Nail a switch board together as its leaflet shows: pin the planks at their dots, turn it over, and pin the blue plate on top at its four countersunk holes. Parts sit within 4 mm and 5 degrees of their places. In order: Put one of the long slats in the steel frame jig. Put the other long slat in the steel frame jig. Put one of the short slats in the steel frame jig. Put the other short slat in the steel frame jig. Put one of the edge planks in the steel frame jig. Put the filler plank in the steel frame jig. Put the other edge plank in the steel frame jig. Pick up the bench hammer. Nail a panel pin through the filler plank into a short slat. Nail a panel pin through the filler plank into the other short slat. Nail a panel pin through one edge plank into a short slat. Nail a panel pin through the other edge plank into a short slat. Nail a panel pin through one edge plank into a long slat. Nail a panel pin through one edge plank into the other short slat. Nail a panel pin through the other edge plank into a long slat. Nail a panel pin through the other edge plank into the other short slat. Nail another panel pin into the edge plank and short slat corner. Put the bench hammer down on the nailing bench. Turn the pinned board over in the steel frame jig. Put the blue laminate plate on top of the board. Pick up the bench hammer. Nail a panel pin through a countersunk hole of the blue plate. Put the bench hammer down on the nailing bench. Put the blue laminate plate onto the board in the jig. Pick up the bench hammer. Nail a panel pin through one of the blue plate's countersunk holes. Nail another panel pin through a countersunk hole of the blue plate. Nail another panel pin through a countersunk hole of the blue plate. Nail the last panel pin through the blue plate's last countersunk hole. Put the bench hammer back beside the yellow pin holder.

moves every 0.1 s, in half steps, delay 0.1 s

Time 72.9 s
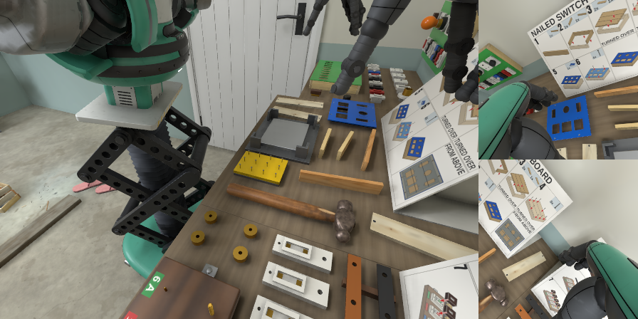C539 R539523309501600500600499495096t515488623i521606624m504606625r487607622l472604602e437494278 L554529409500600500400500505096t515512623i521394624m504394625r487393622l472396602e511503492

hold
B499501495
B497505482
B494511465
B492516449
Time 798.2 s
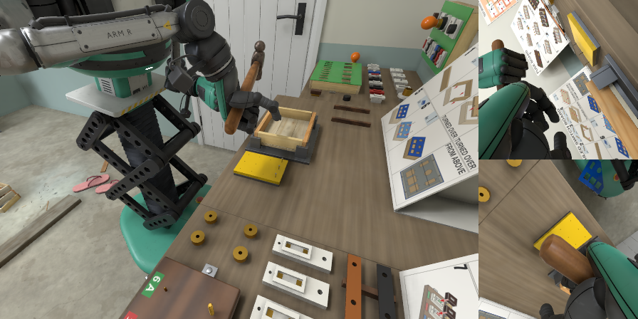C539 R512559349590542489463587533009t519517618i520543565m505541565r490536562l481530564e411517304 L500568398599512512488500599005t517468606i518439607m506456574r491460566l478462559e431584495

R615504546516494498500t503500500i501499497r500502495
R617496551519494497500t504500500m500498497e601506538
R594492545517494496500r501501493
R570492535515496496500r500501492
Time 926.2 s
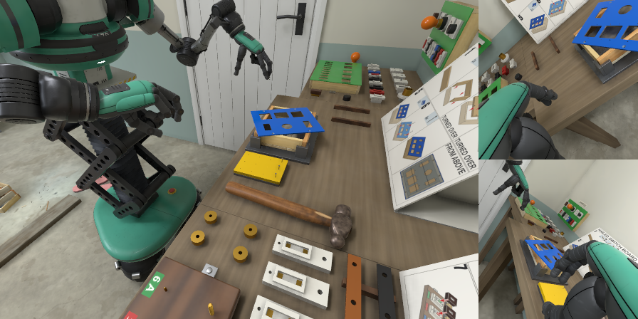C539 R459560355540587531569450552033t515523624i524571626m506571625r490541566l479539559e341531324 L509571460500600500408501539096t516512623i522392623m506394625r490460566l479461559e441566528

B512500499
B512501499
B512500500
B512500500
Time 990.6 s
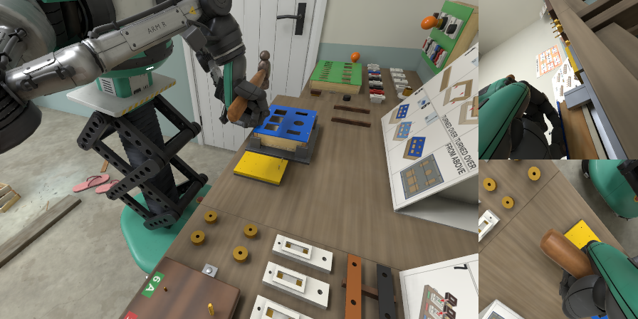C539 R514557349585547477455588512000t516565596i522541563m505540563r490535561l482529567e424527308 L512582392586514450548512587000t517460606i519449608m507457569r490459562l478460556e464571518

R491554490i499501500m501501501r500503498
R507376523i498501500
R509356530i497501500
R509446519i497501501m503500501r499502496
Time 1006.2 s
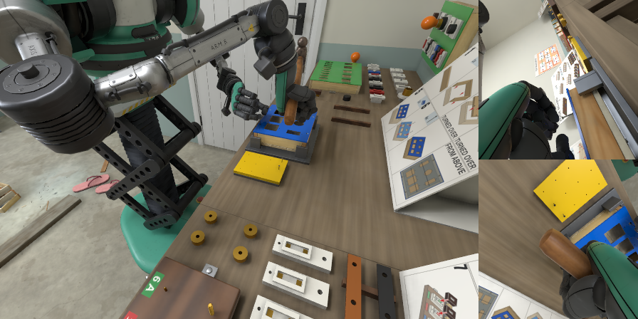C539 R541560361590543490462587530000t516565596i520542563m505540563r490536561l481529565e441533318 L516576394586517451548510587009t519471606i518438608m506456574r490460566l479461560e474564522

L584500552519496512500t499498500
L572504545517496512500
L558508536513498510500
L532518521508498506500
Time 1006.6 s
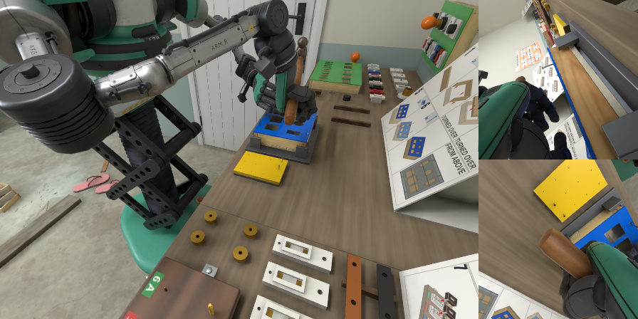C539 R541560361590543490462587530000t516565596i520542563m505540563r490536561l481529565e441532318 L532577404585530456545502589006t517468607i518438608m506456574r490460566l479461560e486547528

L513522510
L497518501
hold
hold
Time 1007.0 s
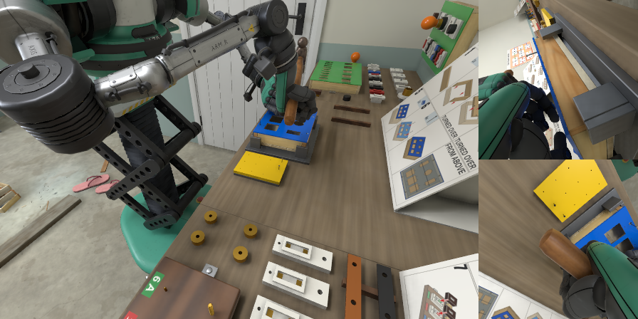C539 R541560361590543490462587530000t516565596i520542563m505540563r490536561l481529565e441533318 L537581407584534458544500590006t517468607i518438608m506456574r490460566l479461560e487545528

hold
hold
hold
L498498499
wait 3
L500504500
L500508500
L499510502
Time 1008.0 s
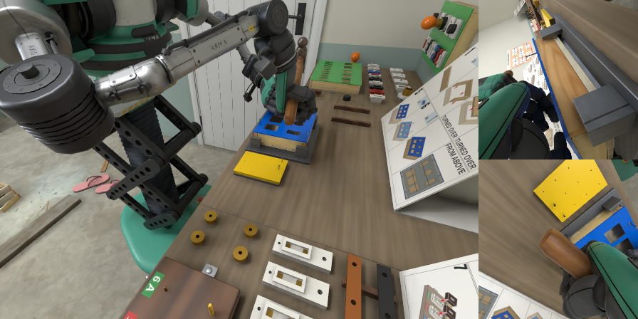C539 R541560361590543490462587530000t516565596i520542563m505540563r490536561l481529565e441532318 L537581407584534458544500590006t517468607i518438608m506456574r490460566l479461560e487545528

L499508502
hold
hold
Lt501500500i500501500
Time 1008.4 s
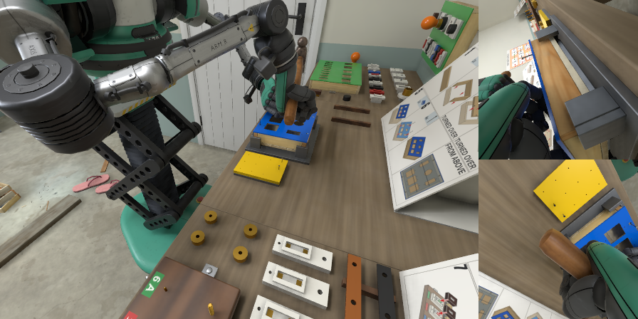C539 R541560361590543490462587530000t516565596i520542563m505540563r490536561l481529565e441532318 L537583407584534458544500590006t517468606i518438608m506456574r490460566l479461560e487546528

hold
Lt502500500
R480492491504500502500
R445486476504502502500
R411480459501504503500
R389476449501506503500
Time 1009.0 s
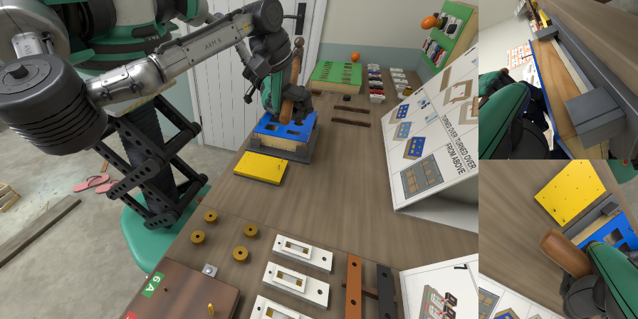C539 R537559359590543489461587530000t516565596i520542563m505540563r490536561l481529565e437532316 L537583407584534458544501590005t517467606i518438608m506456574r490460566l479461560e487546528

R391476450499506502500
R405478458501506503500 Lt503501501
R436486472501504503500
R469492486
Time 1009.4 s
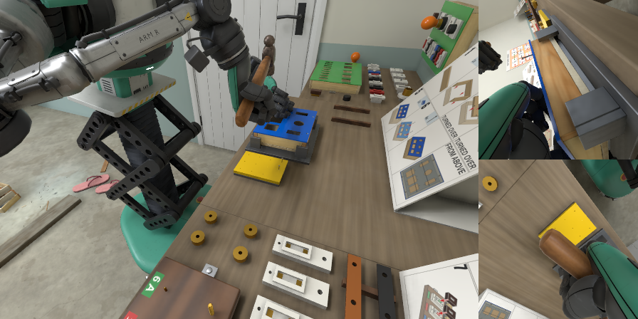C539 R515555350589543484462588528000t516565596i520542563m505540563r490536561l481529565e418528307 L537583407584534458544500590006t517468606i518438608m506456574r490460566l479461560e487546528

R493562486485502509500e507508505
R501680472449502521500e543550526
R497686472447500522500i501500500m501500501r500502498e544556528 L502504501
R497496503504500502500i502500500r500503497e498498499 Lt503500500
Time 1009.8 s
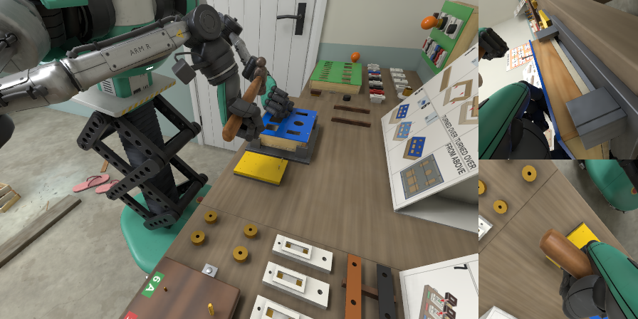C539 R512569345586545476457589514000t516565596i520542563m505540563r490536561l481529564e418531307 L536583407584534458544500590006t517468607i518438608m506456574r490460566l479461560e487546528

R496350524548500486500i503499500m502500501r500504498e466450478 Lt503500500
R498462505511498496500m503499501r500503496e493488497
R496646479458498517500i501499501m503498502r500502495e534550526
R500582489481500509500i500499500r500502494e517526512
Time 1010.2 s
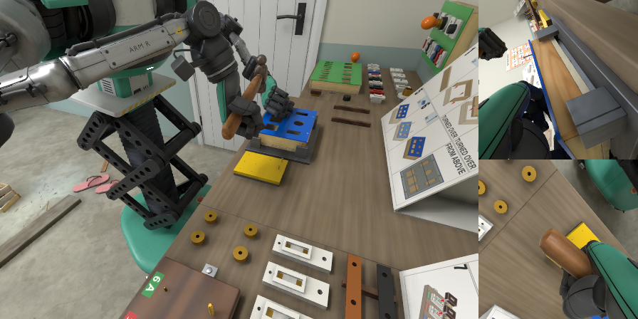C539 R511564346587545477458589517000t516565596i522542563m505541563r491537562l482529564e417529307 L536583407584534458544500590006t518468606i518438608m506456574r490460566l479461560e487546528

R504370521543500486500e472458484
R497322527554500482500i498500500m501500501r499502495e464442478 Lt503500501
R497424516526498492500i497501500r498502494e487478494
R532516516m502499501r498501494l501500498e535512511 Lt502501502
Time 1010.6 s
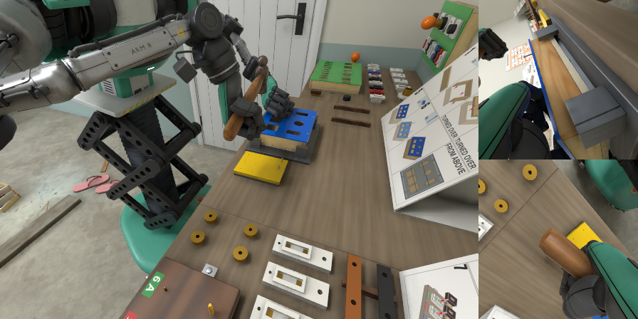C539 R512558347588544480460589523000t516565596i521542563m505540563r491537561l482529564e416528306 L537583407584534458544500590005t518467606i518438608m506456574r490460566l479461560e487546528

R585518535507496499500i498500500m503498502r498501493
R616498555515494496500i500499500m504497502r499501492 Lt502500501
R616492559519494495500i501499500
R594490550517494496500
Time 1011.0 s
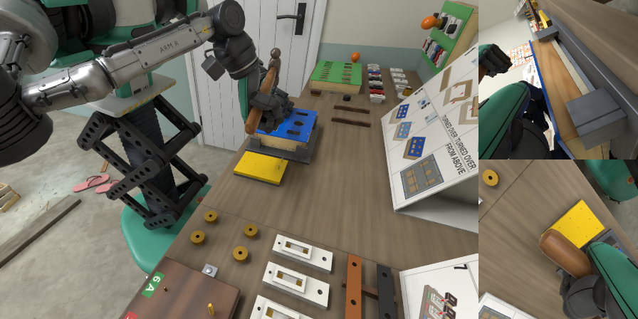C539 R525561353588544484460588524000t516565596i519542563m505540563r489537561l481529564e428531311 L537583407584534458544500590005t517468606i518438608m506456574r490460566l479461560e487546528

R571492538514496497500
R541496522512498499500 Lt503501501
R518496510
R501496503507498499500
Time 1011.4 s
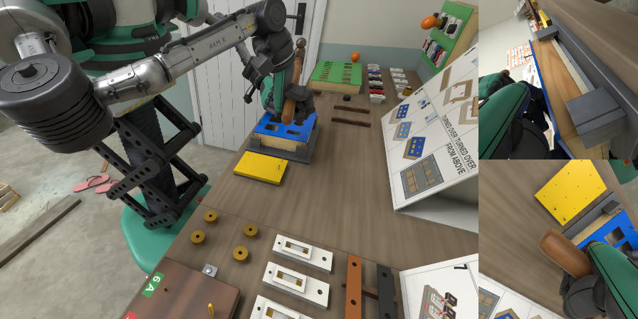C539 R540560361589544489461587529000t516565596i520542563m505540563r490537561l481529564e441532318 L537583407584534458544500590005t517467606i518438608m506456574r490460566l479461560e487546528

hold
Lt503501501
R489498495504500500500
R458502482499504502500
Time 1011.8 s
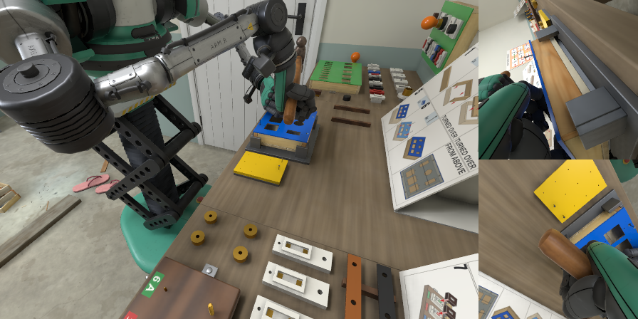C539 R540560362590543490461587529000t516565596i520542563m505540563r490537561l481529564e441532318 L537583407584534458544500590005t517467607i518438608m506456574r490460566l479461560e487546528

R424506465494506504500
R396510454489506504500
R390512452489506504500 Lt503502501
R401510457492506503500
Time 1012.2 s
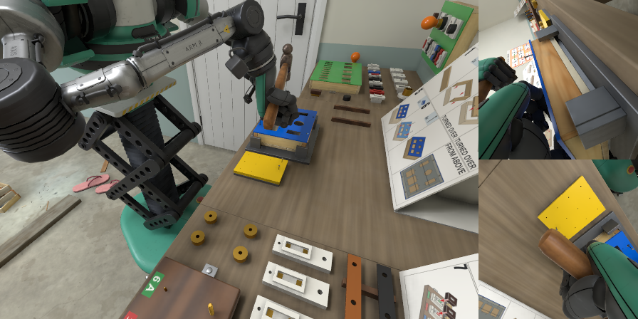C539 R527561355589543484461589524000t516565596i520542563m505540563r490537561l481529564e431532312 L537583407584534458544500590005t517467606i518438608m506456574r490460566l479461560e487546528

R426498470
R461464494512504499500 Li499500499
R488484501508502501500
R500616465468502514500
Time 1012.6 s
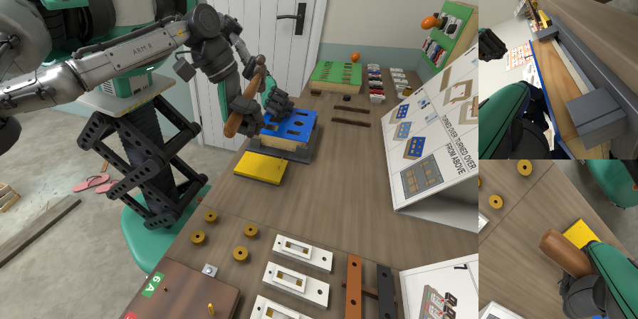C539 R512560349588542480462590521000t516565596i520542563m505540563r490537561l481529564e417529307 L537583407584534458544500590006t517468606i518438608m506456574r490460566l479461560e487546528

R498684445449500521500m500500501r500502498e523552523 Li500500501
R498518495501500503500i501500500m501500501r501503497e501498503
R500366539543502486500e486458487
R497480507503500499500m503499501e503492499
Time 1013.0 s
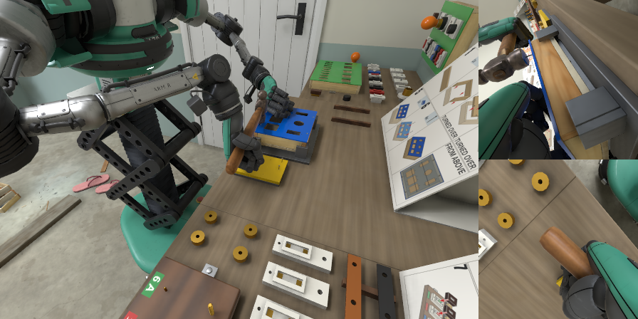C539 R512577344585544472456589508000t516565596i520542563m504541563r490537562l482529563e418534308 L537583407584534458544500590006t517468606i518438608m506456574r490460566l479461560e487546528

R493636462460498515500i501499500m503498502r500502494e520540520
R500534491496500505500m504497502r500501493e501508503 Lt503500500
R504366537543500486500e484460486
R500460511511500496500i499500500m500500501r499501497e499488497 Li500500499
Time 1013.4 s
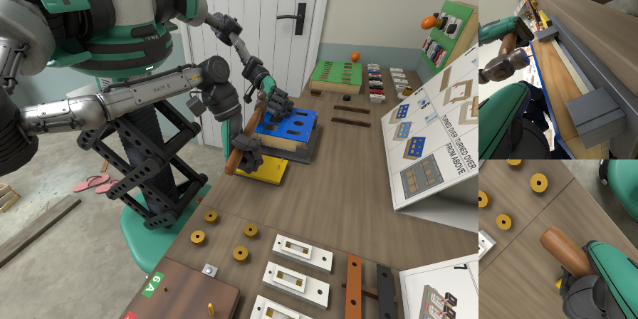C539 R512578344585544471456589507000t516565596i521542563m505540563r491537561l482529563e419534308 L537583407584534458544500590006t517468606i518438608m506456574r490460566l479461560e487546528

R492632464463498514500m501500501r498502496e516540518
R497554486490500507500i498500500m501499502e502514505 Lt503499500
R503368538543500486500m503498502r498502495e484460486
R501440518516498494500i499499500r498501494e495482496
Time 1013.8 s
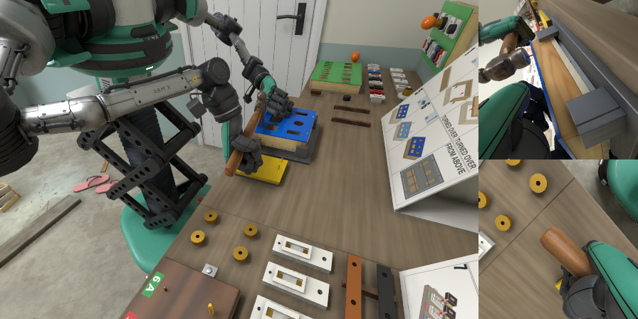C539 R512579344585545471455589507000t516565596i520542563m504540563r490537562l482529563e419534309 L537583407584534458544500590006t518468606i518438607m506456574r490460566l479461560e487546528

R494626465461498514500i501499500r499501492l501500498e520540520
R496574479483500508500e507520510
R504376537541500485500i501500500m501500501r501503497e486462487 Lt502500500
R501422522523500493500i501500500m502500501r502503497e491476492
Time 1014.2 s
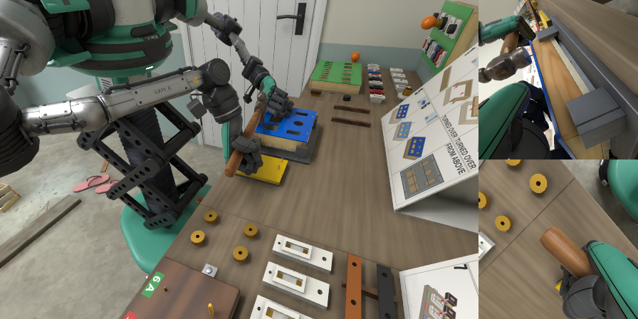C539 R512580343585545471455589506000t516565596i520542563m505540563r489536561l481529563e419535309 L537583407584534458544500590006t518468606i518438607m506456574r490460566l479461560e487546528

R494614469466498513500m502499502r503503496e521536518 Li500500501
R495590476478498510500i501499500m503498502r502503495e508528512
R504386535539500486500m504497502r501502494l501500499e485468489
R501406527526500490500r498501492e491470492
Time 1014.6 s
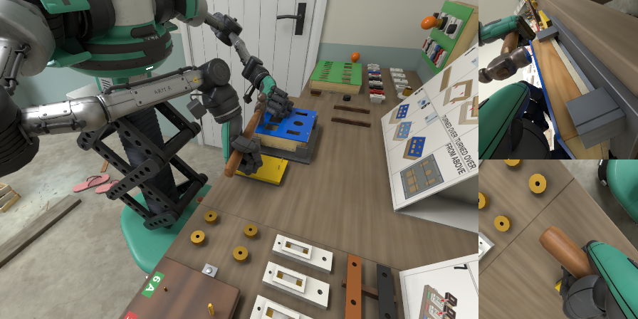C539 R512581343584545471455589505000t516565596i521542564m505540563r492537562l482529562e419535309 L536583407584534458544500590005t517467606i518438608m506456574r490460566l479461560e487546528

R495602472469498511500i499500500m500500501r497500496e519530517
R493606471475498513500m500500502r496502496e511530514
R504400530535500489500i498500500m501499502r496502496e489470491
R503398528529500489500e490468489
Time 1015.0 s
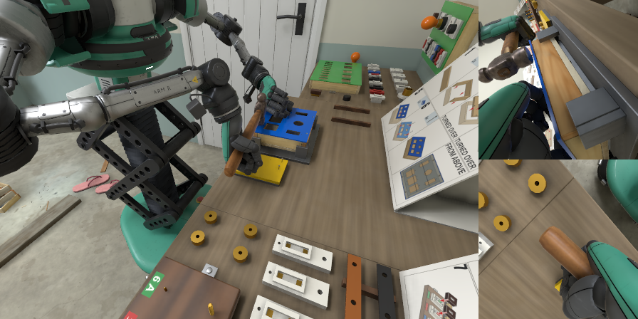C539 R511582343584545471455589505000t516565596i521542563m504540563r490536561l481529562e419535309 L536583407584534458544500590005t517467605i518438608m506456574r490460566l479461560e487546528

R496592474470498509500i499499500m503497502r498501493e519530517
R493606471475498513500i501499500m504497502r500501493e508532512 Li500501499
R502404529535500489500e488472493
R501398527529500489500e489468491
